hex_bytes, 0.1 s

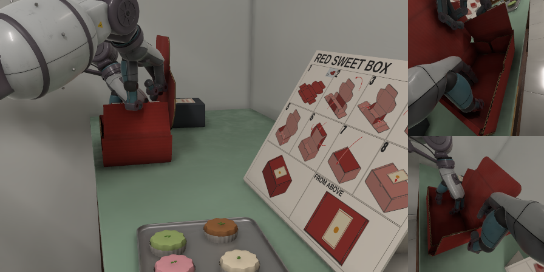R -127 181 972, 7 99 13, 44 -15 89, 26, tips 24 26 134, 25 90 136, 9 54 93. L -195 295 1126, 0 100 -1, -86 0 52, 53, tips 21 -21 153, 30 -95 155, 6 -94 154. Base. Camera 318, 0 25 97, 100 0 0

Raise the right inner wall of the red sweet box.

85286C830800800800C9D80080080080080080080080080080080080080080080082C800800800800800800800800800800800800
